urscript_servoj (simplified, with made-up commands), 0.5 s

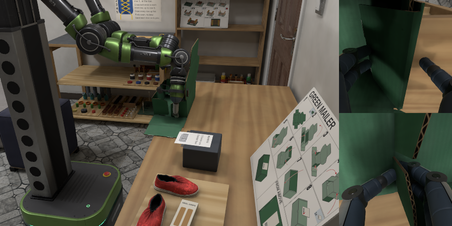R joints -14 32 50 -27 -90 -76, 619 -107 818, -4 21 -98, -1 98 21, 0, tips 0 -6 142, 12 8 147, -12 8 147. L joints -19 20 72 -42 -93 -75, 602 124 851, 16 0 -99, 10 100 1, 72, tips 0 45 145, 12 -44 147, -12 -44 147. Torso joints 695. Base. Camera 795 -1217 1378, -17 88 -44, 98 18 -1
right: servoj([-0.2429, 0.5566, 0.8669, -0.4630, -1.5759, -1.3251])
right: rq_move(255)
right: set_thumb([0.000, -0.006, 0.142])
right: set_index([0.012, 0.008, 0.147])
right: set_middle([-0.012, 0.008, 0.147])
left: servoj([-0.3368, 0.3472, 1.2558, -0.7285, -1.6297, -1.3099])
left: rq_move(109)
left: set_thumb([0.000, 0.045, 0.145])
left: set_index([0.012, -0.044, 0.147])
left: set_middle([-0.012, -0.044, 0.147])
set_torso([0.695])
set_base([0.000, 0.000, 0.0000])

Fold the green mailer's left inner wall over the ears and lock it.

right: servoj([-0.2448, 0.5641, 0.8212, -0.4637, -1.5548, -1.3116])
right: set_thumb([0.000, 0.004, 0.138])
right: set_index([0.012, -0.005, 0.141])
right: set_middle([-0.012, -0.005, 0.141])
left: servoj([-0.3341, 0.3586, 1.1965, -0.7117, -1.6200, -1.2476])
left: rq_move(108)
left: set_thumb([0.000, 0.046, 0.145])
left: set_index([0.012, -0.044, 0.146])
